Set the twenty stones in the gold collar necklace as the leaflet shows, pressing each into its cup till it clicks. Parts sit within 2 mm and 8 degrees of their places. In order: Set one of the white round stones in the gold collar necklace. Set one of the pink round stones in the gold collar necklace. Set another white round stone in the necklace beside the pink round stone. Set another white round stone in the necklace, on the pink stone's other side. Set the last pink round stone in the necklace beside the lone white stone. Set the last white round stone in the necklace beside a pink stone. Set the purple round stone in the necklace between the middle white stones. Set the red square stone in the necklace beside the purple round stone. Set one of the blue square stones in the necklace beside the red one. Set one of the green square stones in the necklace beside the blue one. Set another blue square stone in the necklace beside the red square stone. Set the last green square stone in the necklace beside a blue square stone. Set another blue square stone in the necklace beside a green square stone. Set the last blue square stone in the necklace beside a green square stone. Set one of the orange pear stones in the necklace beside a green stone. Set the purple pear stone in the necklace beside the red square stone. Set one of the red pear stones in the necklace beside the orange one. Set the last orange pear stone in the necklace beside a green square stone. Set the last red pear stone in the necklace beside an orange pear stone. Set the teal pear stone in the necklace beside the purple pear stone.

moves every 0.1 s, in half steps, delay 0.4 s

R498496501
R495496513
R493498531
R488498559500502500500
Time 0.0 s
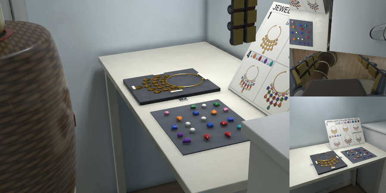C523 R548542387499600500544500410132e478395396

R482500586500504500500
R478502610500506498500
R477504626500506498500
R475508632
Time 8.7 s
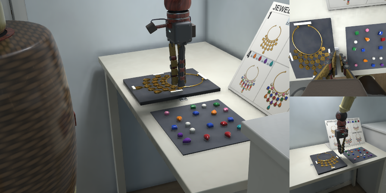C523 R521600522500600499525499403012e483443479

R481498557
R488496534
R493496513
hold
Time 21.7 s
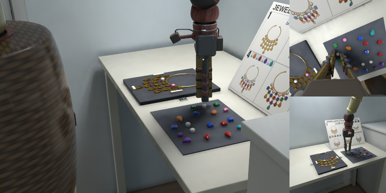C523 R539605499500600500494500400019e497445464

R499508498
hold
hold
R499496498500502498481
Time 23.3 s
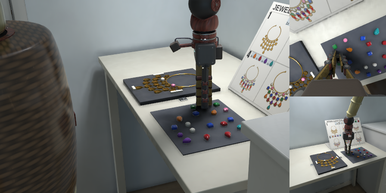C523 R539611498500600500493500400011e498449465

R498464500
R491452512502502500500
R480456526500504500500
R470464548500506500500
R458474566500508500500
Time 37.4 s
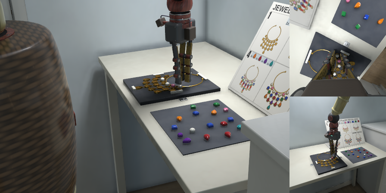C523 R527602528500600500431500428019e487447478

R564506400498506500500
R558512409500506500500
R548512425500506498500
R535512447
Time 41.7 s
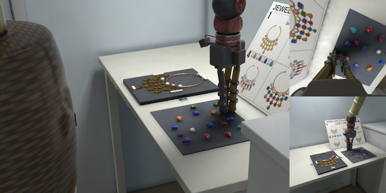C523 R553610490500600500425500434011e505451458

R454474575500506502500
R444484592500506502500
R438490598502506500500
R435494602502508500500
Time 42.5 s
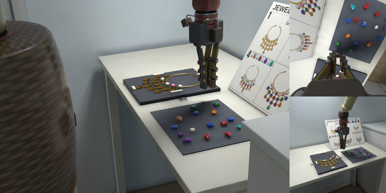C523 R539600514500600499421500439011e492445472

R435496602502508500500
R442498589502508500500
R452496575
R465496551504504501500
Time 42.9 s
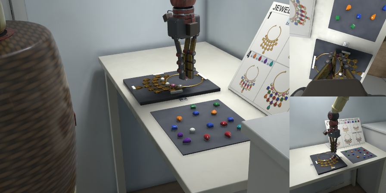C523 R525600535500600499418500443011e482449484

R478496532
R489498512
hold
R500494498500500500500
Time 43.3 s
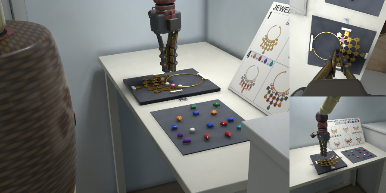C523 R514600554501600499416500446011e475453492

hold
hold
R499514498
R499528498
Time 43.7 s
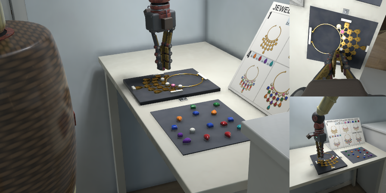C523 R512600557500600500415500447011e475454492

R499532496
R500520498
R499510498
R499506496
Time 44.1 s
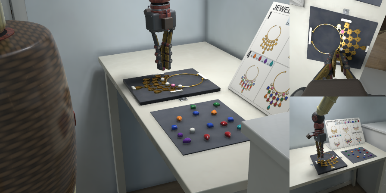C523 R512602557500600500415500447011e475457493

R499504496
R499504496
hold
hold
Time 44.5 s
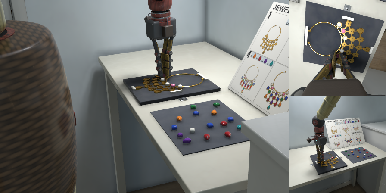C523 R512607557500600500415500447011e475460494

R499510498
R499518498
R499520498
hold
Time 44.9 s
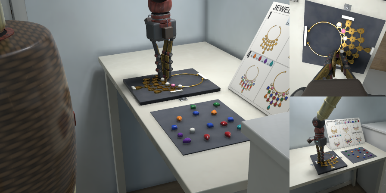C523 R513608556500600500415500447011e476460494

hold
R499508498
R499500498500500500510
R499498498500500500505
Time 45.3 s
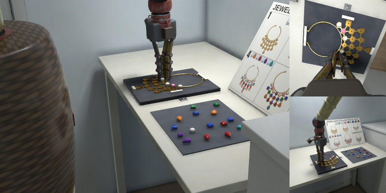C523 R513608556500600500415500447011e476462494

hold
hold
R499492496
R497480495
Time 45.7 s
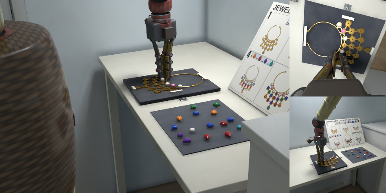C523 R513608557500600499415499447012e476462494

R499466494502500500503
R501462478
R504468456
R509476428500502500500
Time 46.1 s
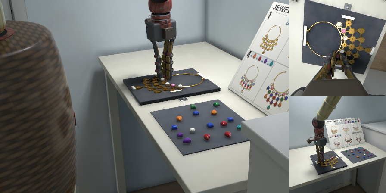C523 R513607557500600499415500447016e476460494

R513482409500504500500
R516490387498504500500
R517494375498504500500
R518496369
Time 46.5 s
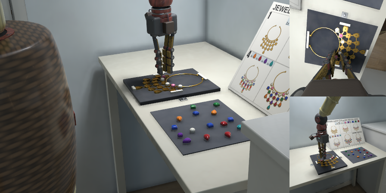C523 R514601549500600501415500448019e477451489

R518496369500504500500
R518496369498504500500
R518498369498504501500
R518498369498504501500
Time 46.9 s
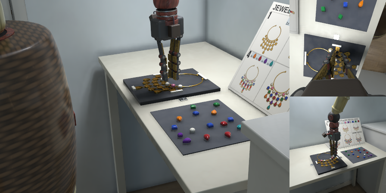C523 R517600525500600501413501450019e481442478

R518500369498504500500
R518504369498504500500
R517506373498504500500
R517510385
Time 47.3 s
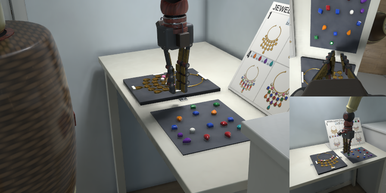C523 R521600498500600501412500453019e488436465

R513512402498502500500
R508512430498502500500
R508508459
R503504480
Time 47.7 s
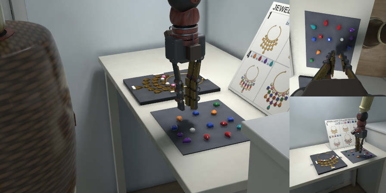C523 R525602473500600501411500455019e495433452

R500500492
hold
hold
R498508501
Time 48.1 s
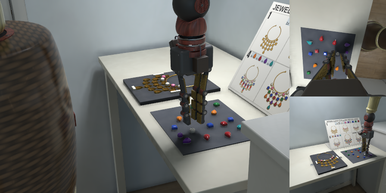C523 R526604462500600500410500456019e498434446

R497518503
R498524501
R500520500
R499514498
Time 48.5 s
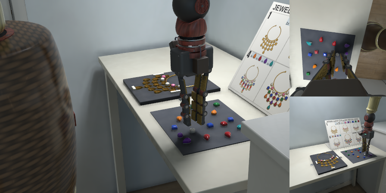C523 R526605463500600500410500456019e498435446

R499508498
hold
hold
R500496498500500500481
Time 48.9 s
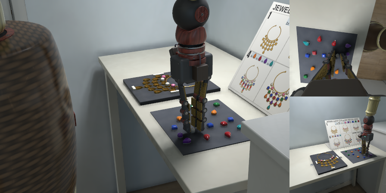C523 R526610463500600500410500456019e500439448

hold
hold
hold
hold
hold
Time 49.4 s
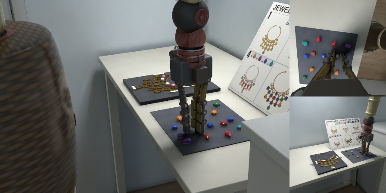C523 R526610463500600500410500456019e500440448

hold
hold
hold
hold
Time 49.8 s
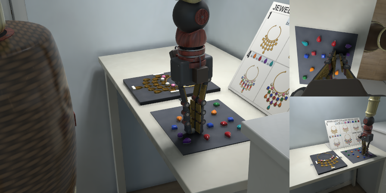C523 R526610463500600500410500456012e500440448

R499480498
R498464501
R498454518500502500500
R493458537500506500500
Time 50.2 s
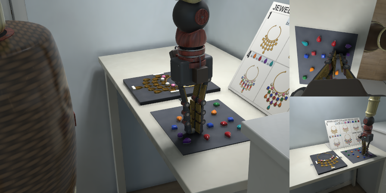C523 R526610463500600500410500456011e500440448

R492466568500510500500
R488476594500512500500
R487484618500514500500
R484490630502516500500
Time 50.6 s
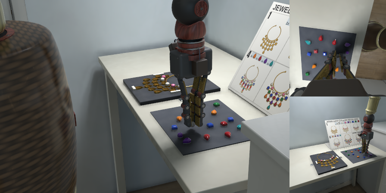C523 R526603467500600500410500457011e496434449

R484494632502516500500
R486496632504516501500
R486496632504516501500
R486496632504518501500
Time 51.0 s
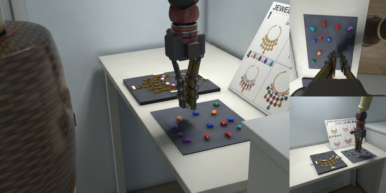C523 R524600486501600499406500465011e489434462

R484496632502518500500
R484496632502516500500
R484496632502516500500
R486496630504516499500
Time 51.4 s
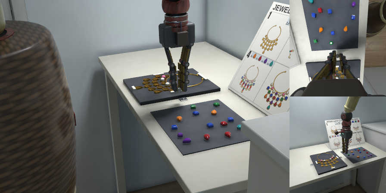C523 R521600514500600499403500476011e484441475

R487496616504514499500
R488496596502512499500
R491496566502510500500
R494496542
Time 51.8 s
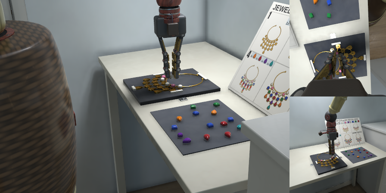C523 R518600542500600498401499488011e478451487

R498496518
hold
hold
hold
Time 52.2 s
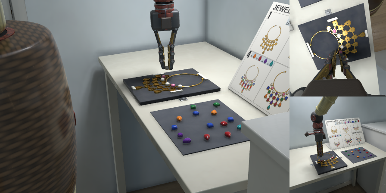C523 R516600560500600499400500496011e476459494

R500512498500502500500
R500528498
R499532496
R500522498
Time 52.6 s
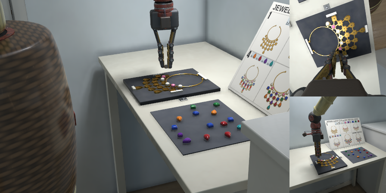C523 R515600562500600500400500496011e476459494

R500510498
R499506496
R499502496
R499502498
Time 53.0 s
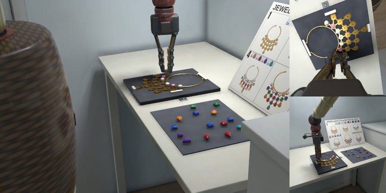C523 R516606562500600499400500497011e476464495

hold
hold
R499510498
R499518498
